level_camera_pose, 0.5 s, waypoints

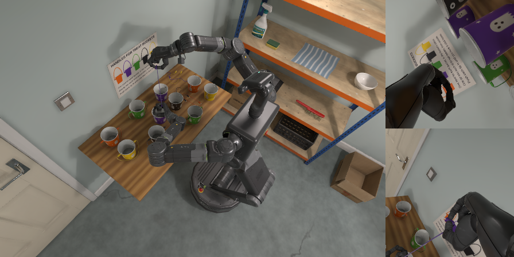R -138 800 839, -31 95 1, -95 -31 2, 0, tips 18 36 107, 19 54 108, 6 45 62, -10 43 56, -22 42 51. L -184 1150 831, -99 12 11, -12 0 -99, 0, tips 17 -40 106, 19 -49 108, 7 -45 63, -10 -43 56, -22 -42 51. Base. Camera 2143, 6 85 52, 100 -7 0
R466700460469595501405469502000t500500500i500500500m500500500r500500500l500500500 L454787458401512511488500401000t500500500i500500500m500500500r500500500l500500500 B500500500

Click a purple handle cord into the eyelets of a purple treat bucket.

Rt501513494i504485488 Lt503483488i504516488m500501500l501500500
